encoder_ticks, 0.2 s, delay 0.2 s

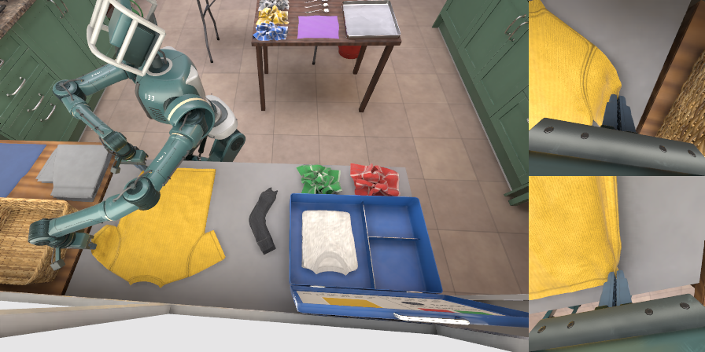R joints 95 0 -99 102 93 -80 54, 316 86 814, 0 0 -100, 74 -67 0, 2. L joints 93 33 -96 53 -85 87 69, 612 298 845, 1 0 -100, 75 -66 1, 3. Torso joints 275. Base. Camera 177 865 1725, -25 -39 -89, -78 62 -5
3126,2044,921,3214,3104,1136,2665,2,3106,2423,956,2649,1077,3043,2828,3,275,0,0,2048

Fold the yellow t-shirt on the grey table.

3141,2020,936,3213,3115,1119,2687,2,3140,2527,970,2778,1086,3061,2853,1,275,0,0,2048
